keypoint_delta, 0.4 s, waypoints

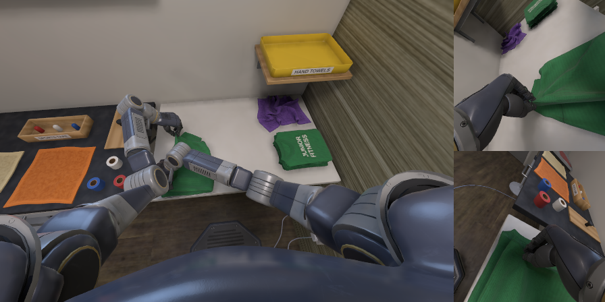R -258 706 257, 8 100 -1, -99 8 7, 0, tips 16 40 125, 21 51 126, 4 50 126, -13 47 122, -27 49 109. L -243 639 461, -5 100 4, -93 -4 -36, 0, tips 15 -38 125, 22 -52 126, 4 -49 126, -12 -47 121, -27 -49 109. Base. Head -6 60. Camera 1536, 0 87 50, 100 0 0

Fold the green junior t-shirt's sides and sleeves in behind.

R512475499494501502494500502t506547471i497473486m501486492r500501500l500501500 L503492501505501498505501498t507453471i496527486m501514492r500500500l500500500 B500500500
